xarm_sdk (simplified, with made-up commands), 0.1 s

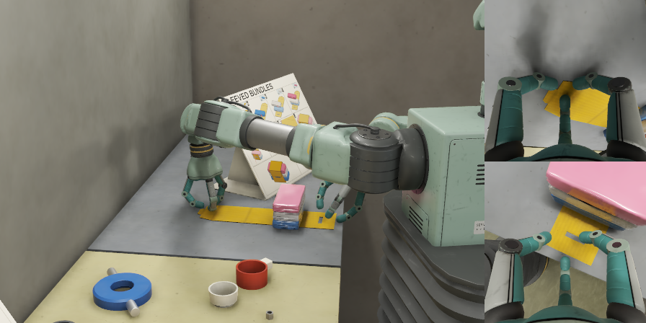R 434 195 31, -8 55 -83, 91 -29 -28, 50, tips 0 -33 146, 29 17 146, -28 16 147. L 568 489 1, -3 -9 -100, 67 -74 5, 26, tips 0 21 133, 18 -10 132, -18 -11 133. Base. Camera -1050 566 674, 94 -10 -32, -10 -99 -1
right.set_servo_cartesian([434.3, 194.9, 31.3, -161.3, -29.0, 62.8])
right.set_gripper_position(298)
right.move_thumb(0.0, -33.0, 146.4)
right.move_index(28.8, 16.6, 146.1)
right.move_middle(-28.1, 16.1, 146.6)
left.set_servo_cartesian([568.5, 489.2, 1.0, 177.2, 5.0, 42.1])
left.set_gripper_position(156)
left.move_thumb(0.0, 21.1, 132.8)
left.move_index(18.3, -10.3, 132.2)
left.move_middle(-17.9, -10.8, 132.6)
base.move(0.0, 0.0, 0.0)

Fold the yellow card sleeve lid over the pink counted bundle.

right.set_servo_cartesian([436.1, 200.8, 29.9, -161.3, -29.0, 62.8])
right.set_gripper_position(299)
right.move_thumb(0.0, -32.6, 146.5)
right.move_index(29.1, 16.9, 146.1)
right.move_middle(-28.4, 16.5, 146.4)
left.set_servo_cartesian([565.4, 481.2, -1.1, 177.0, 5.2, 42.2])
left.set_gripper_position(157)
left.move_thumb(0.0, 21.0, 132.7)
left.move_index(18.3, -10.8, 133.0)
left.move_middle(-18.0, -10.9, 132.7)
base.move(-0.1, 0.1, 0.0)
